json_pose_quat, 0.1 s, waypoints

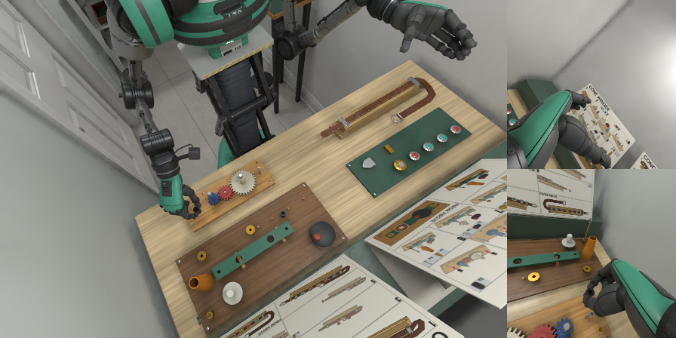R 407 -347 104, 20 22 -95, 74 -67 0, 3, tips 15 35 124, 16 62 125, 7 45 63, -10 42 56, -22 42 51. L 486 260 391, 80 -60 -5, -60 -80 -2, 96, tips 15 12 123, 21 -106 124, 4 -106 125, -13 -107 122, -28 -104 102. Base. Camera 684 -247 770, -40 14 -91, 51 86 -9
{"right": {"position": [0.407, -0.347, 0.104], "rotation": [0.061, -0.904, -0.400, -0.140], "gripper": 0.003, "thumb": [0.015, 0.035, 0.124], "index": [0.016, 0.062, 0.125], "middle": [0.007, 0.045, 0.063], "ring": [-0.010, 0.042, 0.056], "little": [-0.022, 0.042, 0.051]}, "left": {"position": [0.486, 0.260, 0.391], "rotation": [0.209, 0.683, -0.236, 0.658], "gripper": 0.096, "thumb": [0.015, 0.012, 0.123], "index": [0.021, -0.106, 0.124], "middle": [0.004, -0.106, 0.125], "ring": [-0.013, -0.107, 0.122], "little": [-0.028, -0.104, 0.102]}, "base": [0.000, 0.000, 0.000]}

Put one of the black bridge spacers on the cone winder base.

{"right": {"position": [0.377, -0.350, 0.094], "rotation": [0.062, -0.911, -0.384, -0.138], "gripper": 0.000, "thumb": [0.017, 0.052, 0.119], "index": [0.018, 0.047, 0.120], "middle": [0.007, 0.045, 0.062], "ring": [-0.011, 0.044, 0.055]}, "left": {"position": [0.486, 0.259, 0.392]}, "base": [0.000, 0.001, 0.000]}
